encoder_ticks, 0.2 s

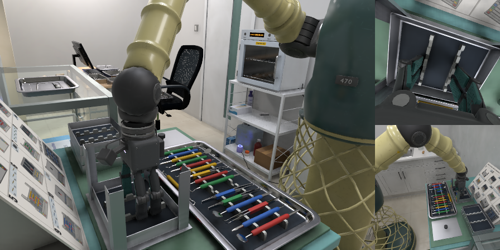R joints 122 12 21 86 -37 -43 41, 861 -165 36, 0 0 -100, -21 -98 0, 74. Torso joints 660. Camera 1109 223 375, -66 -67 -35, -72 69 3
3435,2186,2289,3028,1631,1553,2520,74,660

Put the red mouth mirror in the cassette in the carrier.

3453,2188,2291,3032,1638,1539,2516,74,660
